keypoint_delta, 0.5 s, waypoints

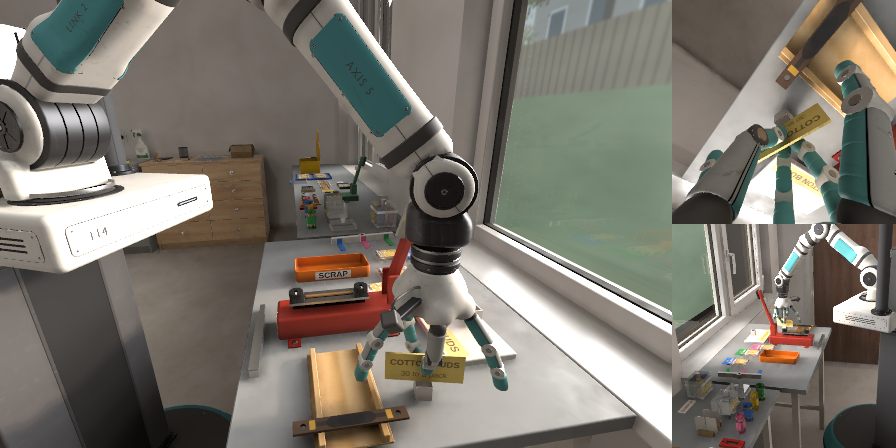R 121 325 354, 0 100 0, 10 0 100, 3, tips 0 -7 147, 90 -29 145, 7 9 148, -7 9 148, -89 -29 146. Base. Camera 386, -1 32 95, 100 2 0

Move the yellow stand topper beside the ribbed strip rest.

R500501500499499492501499509t500493500i504498498m503504500r497504500l496499498 B500500500
